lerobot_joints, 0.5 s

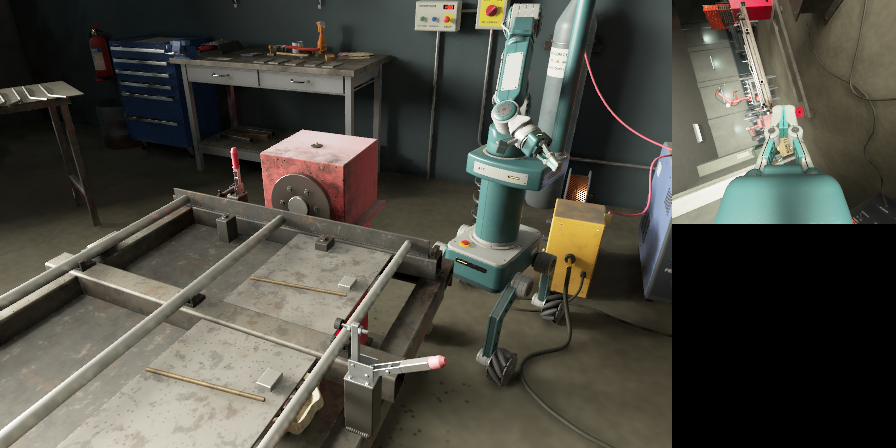R joints -23 29 103 106 43 -39, 557 367 1029, 37 86 -35, -15 -32 -94, 0. Base. Camera 1722 752 1460, -64 -62 -46, -69 72 -2
{"j1.pos": -22.6, "j2.pos": 28.6, "j3.pos": 102.8, "j4.pos": 105.6, "j5.pos": 42.6, "j6.pos": -38.9, "grip.pos": 0, "forward.pos": 0.0, "left.pos": 0.0, "turn_left.pos": 0.0}

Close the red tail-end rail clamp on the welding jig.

{"j1.pos": -22.6, "j2.pos": 28.6, "j3.pos": 102.8, "j4.pos": 105.6, "j5.pos": 42.6, "j6.pos": -38.9, "grip.pos": 0, "forward.pos": -5.5, "left.pos": 87.0, "turn_left.pos": -1.4}
